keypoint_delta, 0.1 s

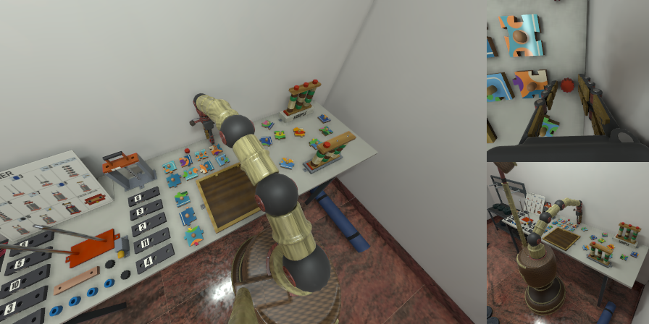R -207 794 712, 1 100 0, -45 0 89, 46. Base. Head -9 56. Camera 823, 0 83 55, 100 0 0

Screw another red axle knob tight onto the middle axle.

R499504501490499520512500478 B500500500
